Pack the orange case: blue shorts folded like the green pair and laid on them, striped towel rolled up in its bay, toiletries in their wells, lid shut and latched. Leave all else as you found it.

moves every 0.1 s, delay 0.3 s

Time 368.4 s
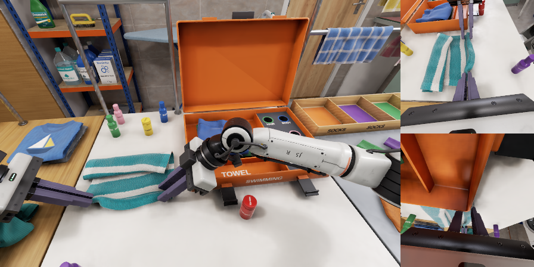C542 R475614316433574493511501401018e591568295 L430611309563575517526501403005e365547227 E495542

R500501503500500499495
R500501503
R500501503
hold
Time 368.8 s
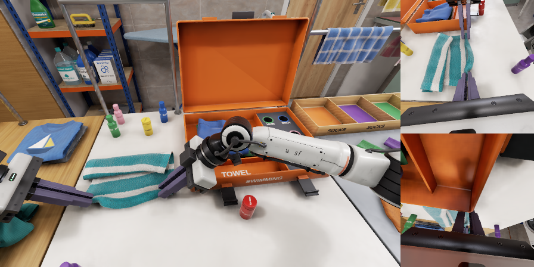C542 R475614317433574493512501401011e590568295 L430611309563575517526501403005e365547227 E495542

R500501502500500500500
hold
hold
hold
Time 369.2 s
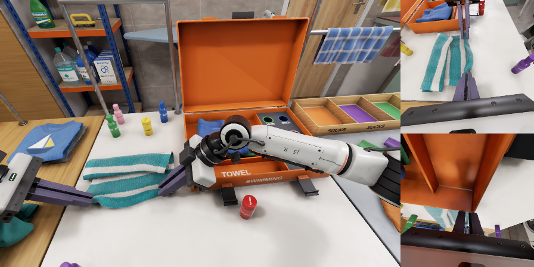C542 R475614318433574492512500401011e590567296 L430611309563575517526501403005e365547227 E495542

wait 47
R500500501500500500495
hold
hold
hold
hold
hold
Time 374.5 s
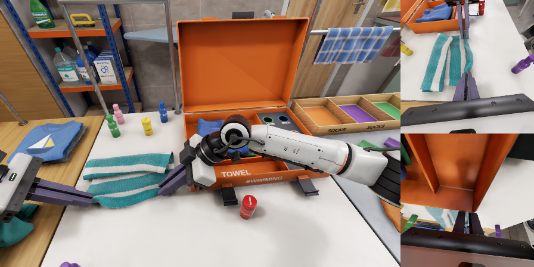C542 R475614318433574492512500401010e590567296 L430611309563575517526501403005e365547227 E495542

hold
R500501500500500500490
hold
hold
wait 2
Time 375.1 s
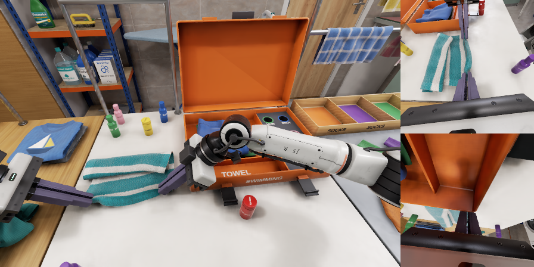C542 R475614318433574492512500401004e590567296 L430611309563575517526501403005e365547227 E495542

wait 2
R500496500 L499498502500502499500
R500492500500500501500 L499496504500503498500
R499490500500500502500 L499494505501502498500
R499489500 L500492504501502498500
R500488500500500502500 L499492504500503498500e500498504
R500488500 L499492505500503498500
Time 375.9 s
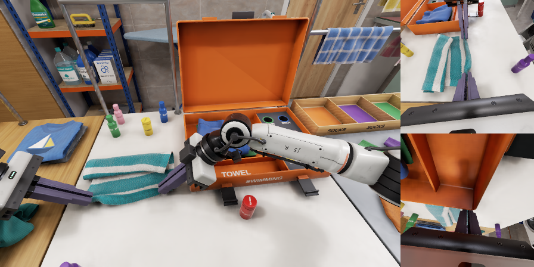C542 R475612318432573493512501401004e590567296 L430610309565574516524500403005e365547228 E495542

R500487500499499502500 L499491505501503498500
R499487500499499502500 L499490504501503497500
R499486500501499505500 L499488505502503496500
R498485501502498507500 L500487504504504494500
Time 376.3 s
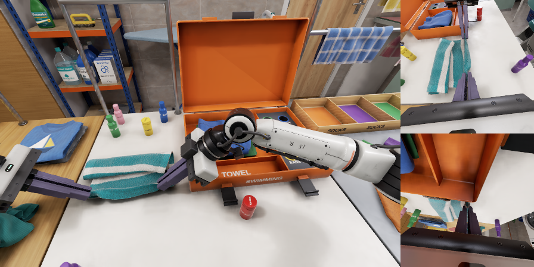C542 R475607318431572493511501401004e591566296 L430606312568572514520500402005e365547230 E495542

R498484503502497508500 L499485504505504493500
R498483504503497508500 L498484505505504493500
R498482504503497508500 L499483505505504493500
R498482505503497509500 L499482504505504493500
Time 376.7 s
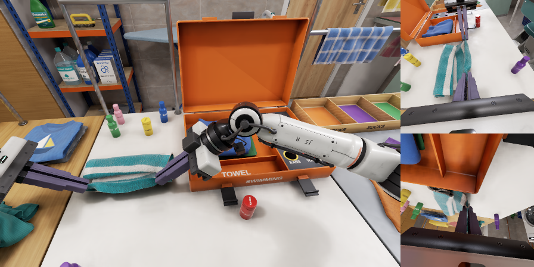C542 R474601318426567492513503401004e593565295 L429601314573567514516503401005e365548231 E495542

R498482506503497509500 L499480504505504493500
R498481506503498508500 L499480504504505493500
R498481505503498508500 L498480504505505493500
R498481504503497508500 L499481504505504493500
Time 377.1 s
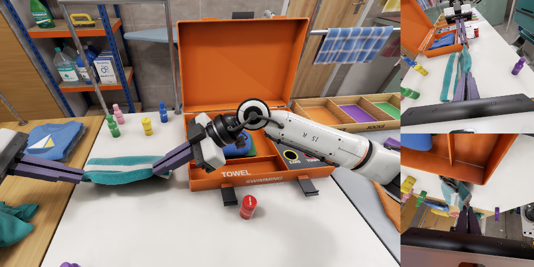C542 R473593320418557491517509402004e595567293 L429593316580558514511509401005e366548232 E495542

R498481505504497508500 L499481504505503493500
R498481505505498508500 L499480504506503493500
R498481504505498508500 L499481505507502493500
R498480504504498508500 L499481505507502493500
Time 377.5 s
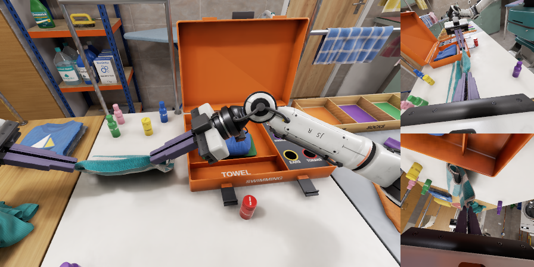C542 R472585323412547490519515403004e595569292 L428585317587548512505515401005e366550234 E495542

R498480505504498509500 L499480505506502493500
R498480505505498509500 L499480505506502493500
R498480504505499508500 L499480505507502493500
R498480503505499508500 L499480504507502493500
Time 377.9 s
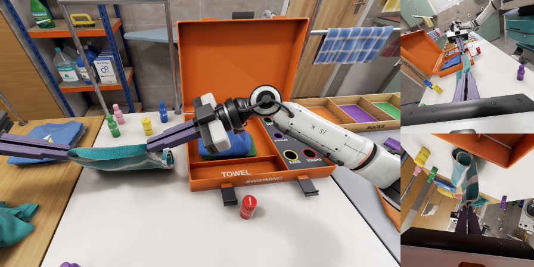C542 R472576325408537490520524405004e595570292 L427576319592537513504524403005e367551236 E495542

R498479503505498508500 L499479503507502493500
R499478503505498508500 L499479502506502493500
R499479502505498508500 L500479502506502493500
R499479501504498508500 L500478501507502494500
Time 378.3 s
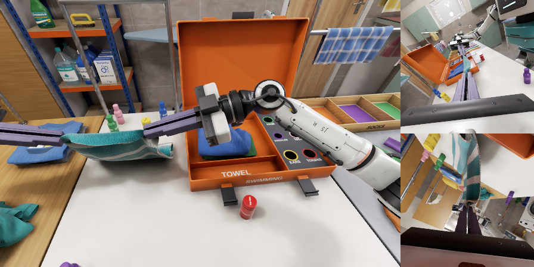C542 R471568326404527490518532407004e594572291 L427568321595527513504532405005e368552238 E495542

R499478500505499507500 L500478500507502495500e502505503
R499478500506500506500 L500478500507501496500e503509503
R500477500507500505500 L500478500507500497500e503509503
R500477500507499504500 L500478500508500497500e502505503
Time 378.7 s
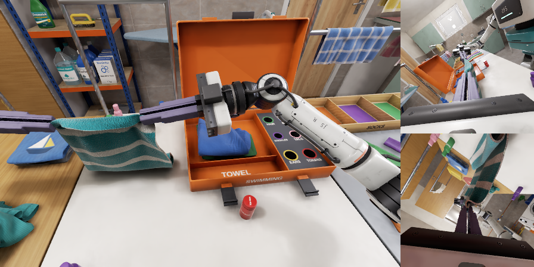C542 R470557328402515488517542411004e591574291 L427557322598515512505541409005e368553240 E495542

R500477500506499504500 L501477500508501497500e503506505
R499478500506500505500 L501477500507501497500e504508507
R500477500507500505500 L500477500507500497500e504507507
R500476500507500505500 L500477500508500497500e505508508
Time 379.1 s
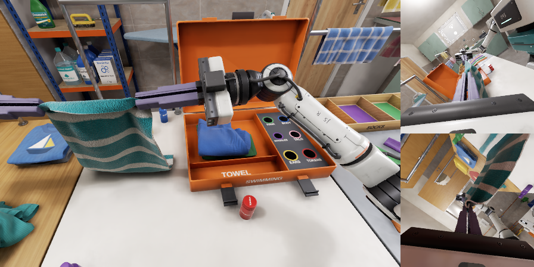C542 R470547328401508489514551415004e590573293 L427547322599508512506551414005e369556241 E495542

R500478500506500504500 L500478500508500497500e506509509
R500479500506500504500 L500479500507501497500e507508510
R500479499506499503500 L500480500506501498500e506504512
R500481499505500502500 L500480500505500499500e506504511
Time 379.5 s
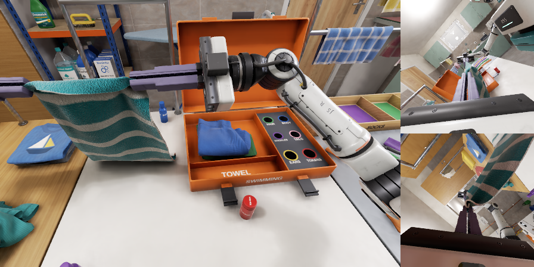C542 R470537328401503489510560421004e588572294 L427537322599503512508560420005e371559244 E495542

R500482499505500501500 L500481499505499500500e503500508
R501481499505500501500 L501482498505500501500e501495506
R500482498505500501500 L500481497505500501500e500494505
R500482498505500500500 L500482498505500500500
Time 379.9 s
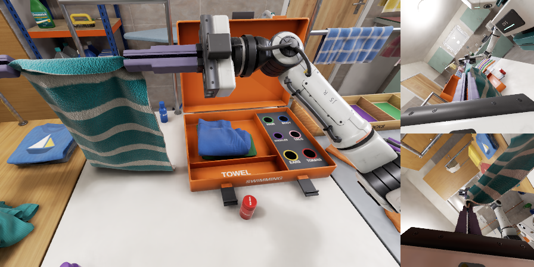C542 R470528327401499488508567426004e587569296 L427528322599499511509567426005e374562249 E495542

R500483497504500500500 L500483497505500500500
R500483497504500501500 L500483497504500500500
R501483496505500501500 L501483497504500500500
R501485497505500501500 L501484497505500500500
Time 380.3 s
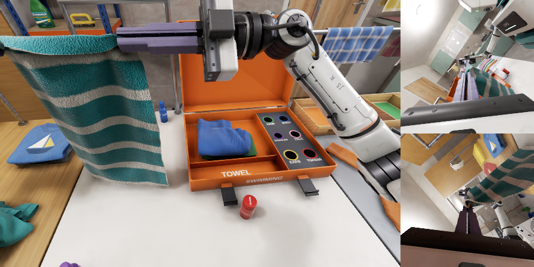C542 R470519327401500488508572431004e586564299 L427519321599500511508572431005e374559252 E495542

R500491498 L500491498
R500497499
L500500500
hold
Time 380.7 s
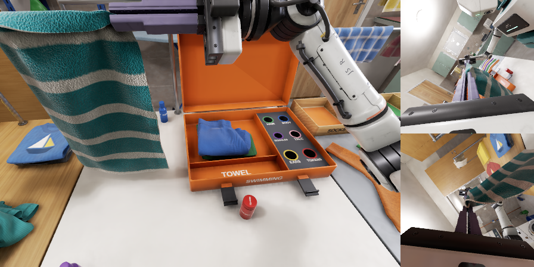C542 R470512325401499488507577436004e585560300 L427512320599499511508576436005e375557254 E495542

hold
hold
hold
hold
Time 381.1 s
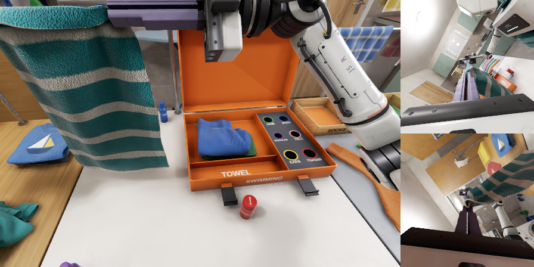C542 R470511325401499488507577437004e585560300 L427511320599499511508577436005e375557254 E495542

hold
hold
hold
hold
